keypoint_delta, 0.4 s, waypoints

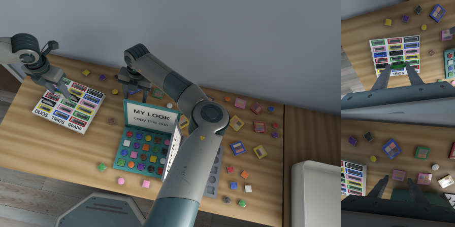R -86 898 421, -8 98 -16, 96 4 -26, 68. L -380 845 418, 3 100 -5, 95 -5 -32, 51. Camera 978, 7 93 37, 100 -7 0

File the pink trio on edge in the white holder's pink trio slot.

R495536499506503492504496485 L502512494489504511502498513
